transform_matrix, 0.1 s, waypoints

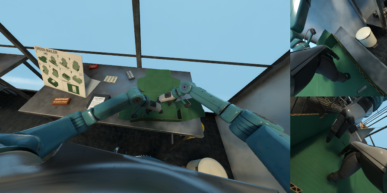R 491 -39 17, 14 3 -99, -16 99 0, 49, tips 15 2 124, 15 89 125, 6 44 75. L 406 14 40, 17 3 -98, -15 99 0, 40, tips 22 -11 125, 16 -88 126, 6 -44 74. Base. Head 11 53. Camera 108 14 597, 59 11 -80, 19 -98 0
right matrix: -0.977 -0.158 0.141 0.491 -0.156 0.987 0.026 -0.039 -0.143 0.004 -0.990 0.017; gripper: 0.049; thumb: 0.015 0.002 0.124; index: 0.015 0.089 0.125; middle: 0.006 0.044 0.075
left matrix: -0.973 -0.153 0.174 0.406 -0.151 0.988 0.026 0.014 -0.176 -0.001 -0.984 0.040; gripper: 0.040; thumb: 0.022 -0.011 0.125; index: 0.016 -0.088 0.126; middle: 0.006 -0.044 0.074
base: 0.000 0.000 0.000
head: 0.191 0.927

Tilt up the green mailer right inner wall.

right matrix: -0.979 -0.153 0.137 0.491 -0.153 0.988 0.014 -0.042 -0.137 -0.007 -0.990 0.005; gripper: 0.050; thumb: 0.015 0.002 0.125; index: 0.015 0.092 0.125; middle: 0.006 0.044 0.074
left matrix: -0.974 -0.152 0.170 0.407 -0.151 0.988 0.020 0.013 -0.171 -0.006 -0.985 0.046; gripper: 0.047; thumb: 0.016 -0.004 0.125; index: 0.015 -0.090 0.126
head: 0.182 0.926
